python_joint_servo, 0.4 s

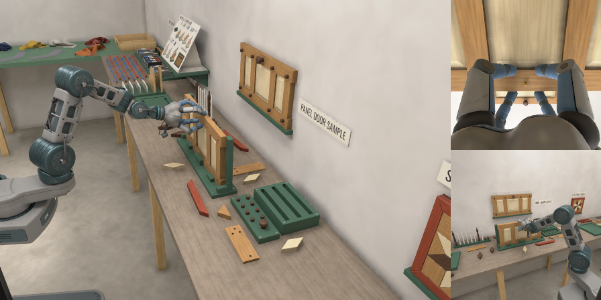R joints -19 -28 22 113 33 -24 -22, 731 349 240, 93 26 -26, -2 73 68, 58, tips 0 -37 155, 37 0 156, 0 39 156, -39 0 156. Torso joints 594. Base. Camera 670 -1103 888, 10 87 -49, 99 -11 2
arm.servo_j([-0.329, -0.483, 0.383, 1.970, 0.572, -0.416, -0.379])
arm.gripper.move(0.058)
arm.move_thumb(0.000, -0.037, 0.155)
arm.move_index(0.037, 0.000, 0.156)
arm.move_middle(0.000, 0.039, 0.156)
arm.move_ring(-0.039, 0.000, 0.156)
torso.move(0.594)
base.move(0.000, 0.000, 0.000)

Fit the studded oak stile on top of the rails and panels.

arm.servo_j([-0.331, -0.483, 0.384, 1.971, 0.576, -0.416, -0.379])
arm.gripper.move(0.086)
arm.move_thumb(0.000, -0.053, 0.156)
arm.move_index(0.054, 0.000, 0.157)
arm.move_middle(0.000, 0.053, 0.157)
arm.move_ring(-0.053, 0.000, 0.157)
